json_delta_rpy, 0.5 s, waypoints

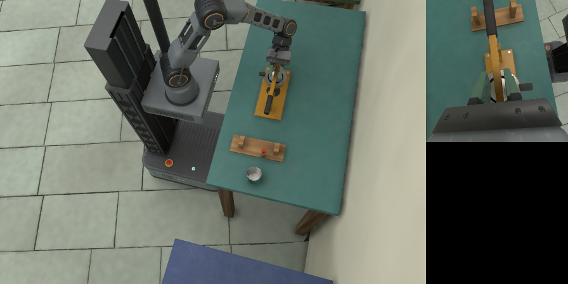R 453 108 176, 0 -66 -75, -100 -2 1, 28. Base. Camera 524 -729 1416, -18 36 -92, 96 26 -9

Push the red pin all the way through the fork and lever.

{"arm": {"position": {"x": -27.2, "y": -45.0, "z": 45.9}, "rotation": {"roll": 0.7, "pitch": 16.1, "yaw": 25.2}, "grip": 0.36}}
